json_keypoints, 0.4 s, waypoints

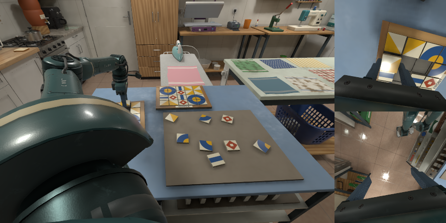R 300 -375 1241, 0 0 -100, 0 100 0, 110. L 279 741 956, -2 0 -100, -45 -89 1, 48. Base. Head 55 38. Camera 79 71 1407, 45 65 -61, 82 -57 0
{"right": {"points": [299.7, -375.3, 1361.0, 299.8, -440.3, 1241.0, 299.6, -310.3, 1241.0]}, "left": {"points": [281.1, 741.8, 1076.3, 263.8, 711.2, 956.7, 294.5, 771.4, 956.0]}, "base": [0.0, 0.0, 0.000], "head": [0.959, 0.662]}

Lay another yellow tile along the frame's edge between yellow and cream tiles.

{"right": {"points": [299.5, -375.4, 1361.0, 299.6, -440.4, 1241.0, 299.4, -310.4, 1240.9]}, "left": {"points": [281.1, 741.1, 1067.2, 265.6, 714.4, 947.5, 292.7, 767.0, 946.9]}, "base": [0.0, 0.1, 0.000], "head": [0.958, 0.662]}
